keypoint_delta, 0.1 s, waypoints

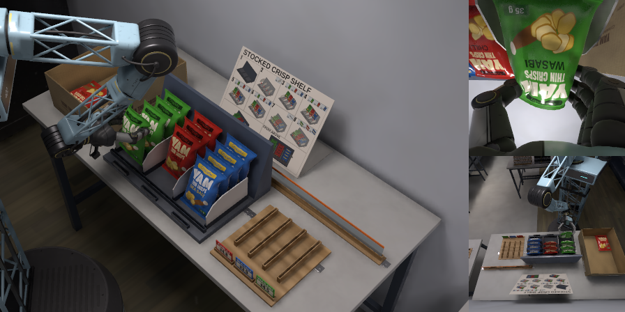R -327 1324 1433, 71 31 63, -66 -4 75, 78, tips 0 -52 176, 30 50 178, 0 50 178, -30 49 178. Base. Camera 1472, 0 72 70, 100 0 0

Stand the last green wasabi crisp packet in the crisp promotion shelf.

R503505501495503505500502497t500502500i500498500m500499500r500500500 B499500500
